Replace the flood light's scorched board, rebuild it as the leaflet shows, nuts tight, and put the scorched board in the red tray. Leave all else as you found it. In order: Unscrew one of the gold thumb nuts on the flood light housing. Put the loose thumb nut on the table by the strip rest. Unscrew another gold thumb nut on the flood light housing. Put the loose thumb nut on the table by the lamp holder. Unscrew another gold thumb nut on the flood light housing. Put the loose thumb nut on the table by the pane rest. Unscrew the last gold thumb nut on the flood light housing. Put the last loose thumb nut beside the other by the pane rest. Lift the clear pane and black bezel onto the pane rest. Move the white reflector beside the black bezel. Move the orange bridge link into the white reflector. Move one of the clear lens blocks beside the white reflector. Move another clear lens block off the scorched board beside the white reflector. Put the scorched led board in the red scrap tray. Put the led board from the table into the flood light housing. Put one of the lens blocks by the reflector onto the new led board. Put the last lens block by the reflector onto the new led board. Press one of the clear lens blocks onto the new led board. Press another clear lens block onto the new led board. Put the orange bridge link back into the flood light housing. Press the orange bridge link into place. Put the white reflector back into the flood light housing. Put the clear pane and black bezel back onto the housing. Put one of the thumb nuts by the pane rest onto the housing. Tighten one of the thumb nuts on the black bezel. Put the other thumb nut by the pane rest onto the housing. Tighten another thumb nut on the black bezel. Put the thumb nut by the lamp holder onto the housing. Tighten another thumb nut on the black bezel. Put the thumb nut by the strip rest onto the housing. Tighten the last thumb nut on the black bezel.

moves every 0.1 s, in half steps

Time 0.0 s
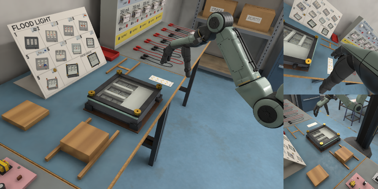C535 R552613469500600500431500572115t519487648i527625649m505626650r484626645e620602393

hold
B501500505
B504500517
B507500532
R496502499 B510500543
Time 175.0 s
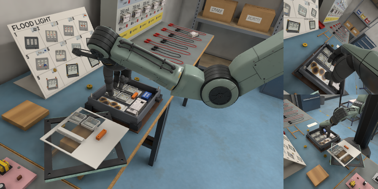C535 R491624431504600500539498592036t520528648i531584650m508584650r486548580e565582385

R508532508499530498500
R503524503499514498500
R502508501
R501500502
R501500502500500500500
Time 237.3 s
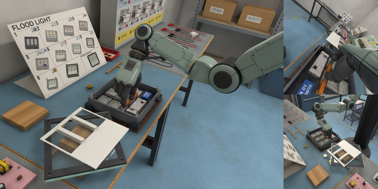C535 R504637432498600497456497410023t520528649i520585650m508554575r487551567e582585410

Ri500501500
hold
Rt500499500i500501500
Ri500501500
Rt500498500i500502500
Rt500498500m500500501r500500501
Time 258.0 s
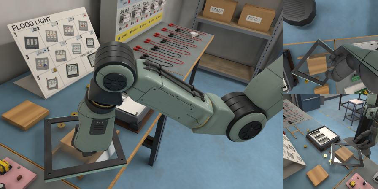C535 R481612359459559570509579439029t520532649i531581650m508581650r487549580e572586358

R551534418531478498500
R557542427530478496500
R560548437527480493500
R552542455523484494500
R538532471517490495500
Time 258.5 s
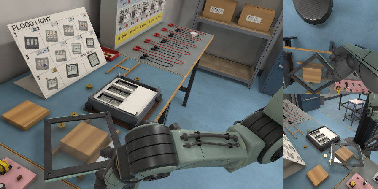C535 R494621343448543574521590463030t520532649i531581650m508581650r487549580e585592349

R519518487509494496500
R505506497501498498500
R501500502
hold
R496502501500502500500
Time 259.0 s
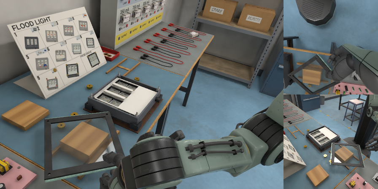C535 R496624342447541574524591467030t520532649i531581650m508581650r487549580e587593348

R480510501502512501500
R461518502502524501500
R451522501502530501500
R451524501502528501500
R460518506501522502500
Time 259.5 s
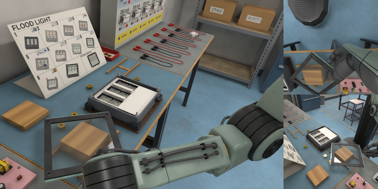C535 R486629343465537586515593466030t520532649i531581650m508581650r487549580e574584343

R471510514499516502500
R482504517498508501500
R491502515
R495500512
R498498507
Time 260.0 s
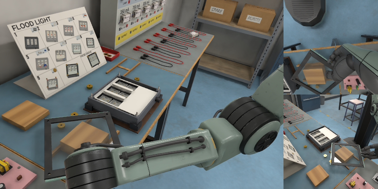C535 R483630346470538588512593465030t520532649i531581650m508581650r487549580e568580343

R499500504
Ri500499500
hold
hold
R505498486
R510496475m500501500
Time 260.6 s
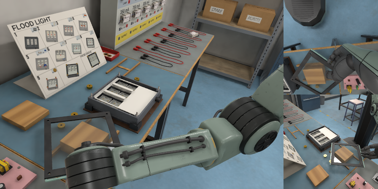C535 R483630346470538588512593464029t520532649i531580650m508581650r487549580e569580343

R511496470
R510496475
R504496484
R501498496
hold
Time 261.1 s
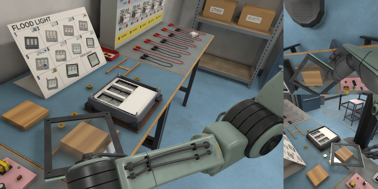C535 R485629340470538588512593465030t520532649i531580650m508581650r487549580e569579340

hold
R512508507500490500500
R526516514500478500500
R534520518500474500500
R532520519501476502500
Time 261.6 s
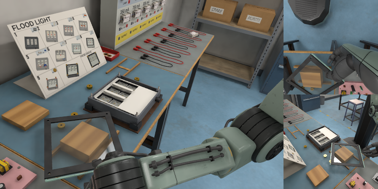C535 R490632343457538582518592466030t520532649i531580650m508581650r487549580e578587344

R527520524502478501500
R518520530502478499500
R498514538502486499500
R478508543502496501500
R473502538502500501500
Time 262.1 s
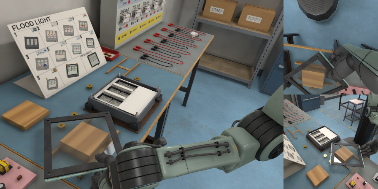C535 R489636352447537576521593470030t520532649i531580650m508581650r487549580e587594352

R477500531502500501500
R482500525502500501500
R484500525503500503500
R489494520507500504500
R492490510510500508500
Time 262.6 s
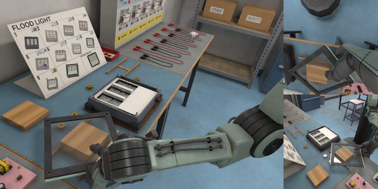C535 R485636359446533577519594473030t520532649i531580650m508581650r487549580e585593353

R498486501515498510500
R503482497518500514500m500499500
R505482495521500515500
R503484495518500514500m500498499
R501488498510500508500m500497499
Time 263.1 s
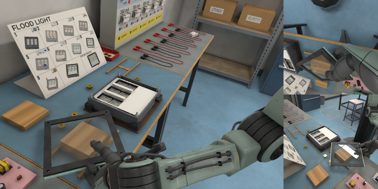C535 R485630358443512581507599490031t520532649i531581650m508582650r487549580e588594351

Ri500498499
hold
Rm500497499
Rt500502500i499500500m500498499
Rt500505500i500501500m500499499
hold
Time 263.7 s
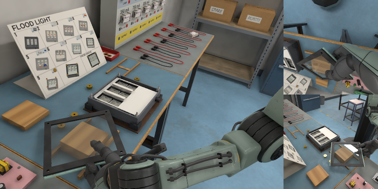C535 R485630358443512581507599490028t520535649i531582650m508583650r487549580e588594351

Rt500504500
Rt500504500m500499500
Rt500504500i500501500
Rt500504500
Rt500504500
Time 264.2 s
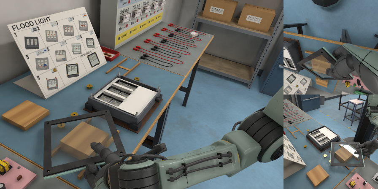C535 R485630358443512581507599490024t520541649i531583650m508584651r487549580e588594351

Rt499504500
Rt499504500
Rt500503500
Rt500504500
Rt500504500
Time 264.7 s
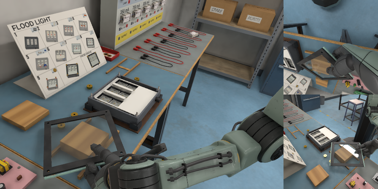C535 R485630358443512581507599490019t519546649i531584650m508584651r487549580e588594351

Rt500504500
Rt500502499i500498500m500496499
Rt502515493i499491498m499489496r500500497
Rt504528486i498484496m499482493r500500496
Rt505534480i497481494m499479491
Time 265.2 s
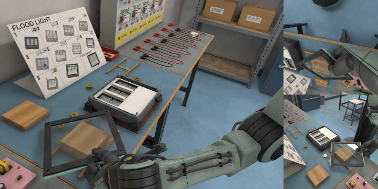C535 R485630358443512581507599490000t521560644i530577649m508579649r487549577e588594351

Rt504527484r500500497
Rt504527484i498484494m499481492r500500497
Rr500500497
Rr500501497
Rr500501497
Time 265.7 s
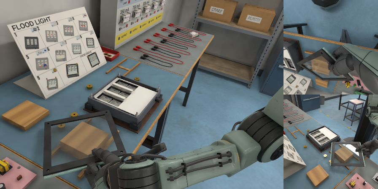C535 R485630358443512581507599490000t521560644i530577648m508578649r487549572e588594351

hold
Rr500501497
hold
hold
R502498499r500501498
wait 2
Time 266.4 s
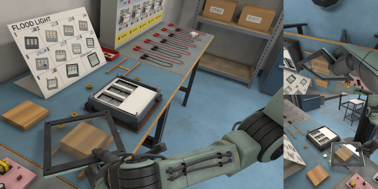C535 R485630358443512581507599490000t521560644i530577648m508578649r487551567e588594351

hold
R502488499505500503500
R503478497508500506500
R503472497508500508500
R501468498508500508500
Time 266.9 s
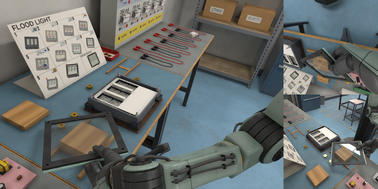C535 R485625358442507581504600494000t521560644i530578648m508578648r487551567e589594351

R500460500508500506500
R500458500
R502458501
R501462502
R500478500
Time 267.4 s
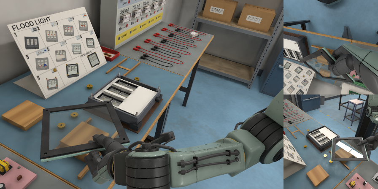C535 R485615358442505581502600496000t521560644i530577648m508577648r487551567e588594350

R500492500
hold
hold
R506496521505508503500
R511496543505518505500
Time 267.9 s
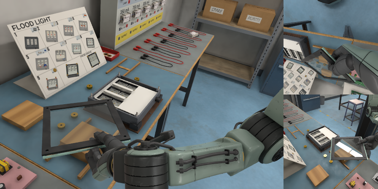C535 R486615361446503584502600497000t521560644i530577648m508577648r487551567e588594350

R512496555503522505500
R513494557503522503500
R513494559503524503500
R513496557503524503500
R511496557503522503500
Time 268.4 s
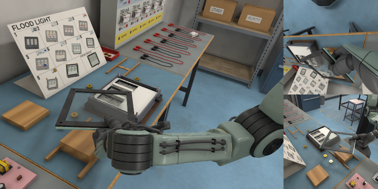C535 R490614377465502594499600498000t521560644i530577648m508577648r487551567e585594354

R511494559503522503500
R511494557503522503500t502527485m499483493
R513496557503522503500
R512498555501520502500
R510496553501518502500
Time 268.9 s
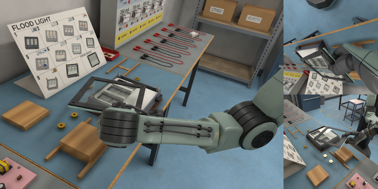C535 R494614393485502599497600497000t521560645i530577648m508577648r487551567e582593359

R510496553501518502500
R510496553501520502500
R508496554501520502500
R508496554501518502500
R510498555499518502500
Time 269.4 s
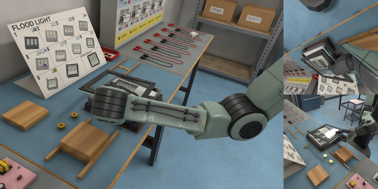C535 R497614408503504600495600496000t521560645i530577648m508577648r487551567e577591364

R510496553498518501500
R507498552500518500500
R506502548501516502500
R507508533501512502500
R505514517
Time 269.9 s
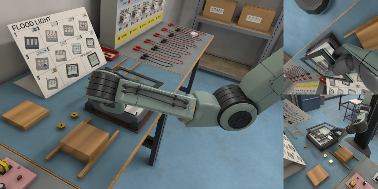C535 R500615420517507598493600494000t521560645i530577648m508577648r487551567e573588370

R503510505
R502504499502500499500
hold
hold
R499498498504498499500
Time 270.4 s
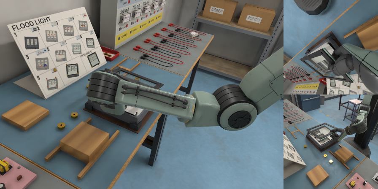C535 R500617420517507598493600494000t521560645i530577648m508577648r487551567e573588370

R501500498503496497500
hold
hold
hold
R500500500
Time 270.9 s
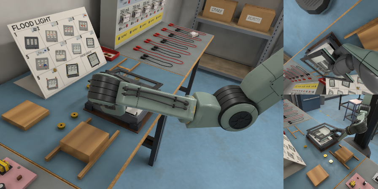C535 R500617420515506599495600494000t521560645i530577648m508577648r487551567e573589370

R500504500504500501500
R500504500
R502504499t502527484i499483495
R500504500
R501506502500500500500
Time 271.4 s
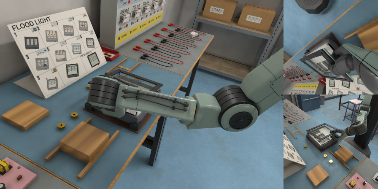C535 R500619420515506599494600495000t521560645i531577648m508577648r487551567e574589370

R502506501497500503500
R502506501497500503500
hold
hold
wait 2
R502500499
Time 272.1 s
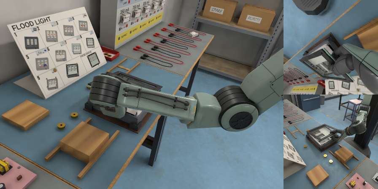C535 R500620420515509598493599492000t521560645i531577649m508577648r487551567e574589371

hold
R501500502500500500500
hold
hold
R502498501500500500500t501521488i498488496m499487495
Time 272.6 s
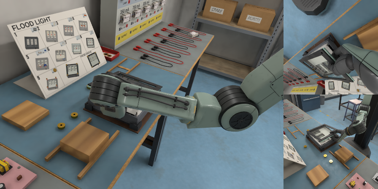C535 R500621420515510598493599491000t521560645i531577648m508577648r487551567e574589371

Rt500507497i499496499m500495499
Rt500499500i501500500m501500500
Ri501500500m500501500
Ri500501500
R500500500t500500499m499500500
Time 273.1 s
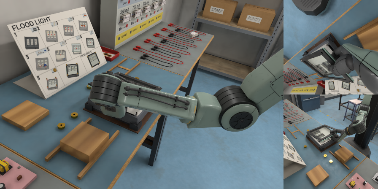C535 R500620421515510598492599491003t521558645i531580649m508580649r487551567e574589371

Rt500497500i500502500m500502500
Rt499487502i500507500m500506500r500499504
Rt499481503i500508500m500508499r500498506
Rt499481503i499508501m500507500r500499506
R499504498500502500500t499487502i500503501m500506500r500499507
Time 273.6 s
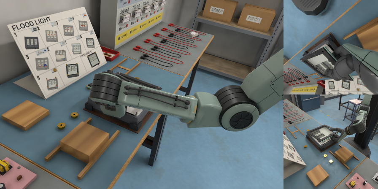C535 R500620421515510598492599491032t520537648i531590650m508586649r487550573e574589371

R497506490495508497500t500492501i500499500m500505500r500499506
R497506482491514496500i500496500m500505501r500499505
R496506478488518495500t500498500
R494504479488520495500i500497500
R491504482487520497500i500496500
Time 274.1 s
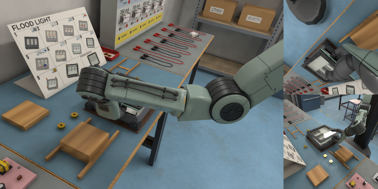C535 R500621416530519594493598483037t520532648i531588650m508589650r487548579e566584371

R488506485485518500500
R484508488488516503500m500502500
R481508491491514504500i500496499
R483506492491510504500i499495499m500497500
R488508495491506504500i499495499m500496500
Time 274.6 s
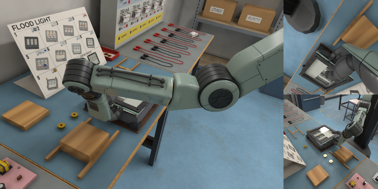C535 R496624413541528587488596474037t520532648i531587650m508589650r487548579e558576373

R493508496491504504500i499495499m500495500
R497508495491502504500
R497508495491500504500
R498510494493500504500m500499500
R498510494493500504500
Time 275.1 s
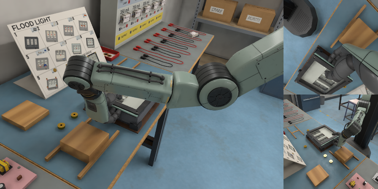C535 R495627411541536584484593468034t520532648i530584650m508585650r487548579e557576374

R499510496492500502500i500498500
R500510500492500502500i500499500
R501510502493500504500m500498499
R501512504493500504500
R500510500493500504500m500499500
